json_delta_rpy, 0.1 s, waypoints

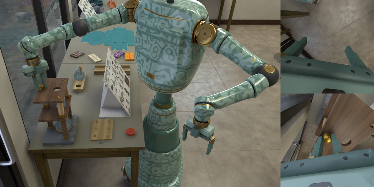R 606 -333 312, 1 20 -98, -100 6 0, 25. L 331 420 225, 0 0 -100, 0 100 0, 110. Base. Camera 1099 753 1051, -62 -53 -58, -67 74 3

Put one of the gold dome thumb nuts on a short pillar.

{"right": {"position": {"x": 0.4, "y": 0.1, "z": 0.5}, "rotation": {"roll": 0.0, "pitch": -0.1, "yaw": -0.3}, "grip": 0.31}, "left": {"position": {"x": -0.2, "y": 0.1, "z": 0.4}}, "base": {"forward": 0.0, "left": 0.2, "turn_left": 0.0}}
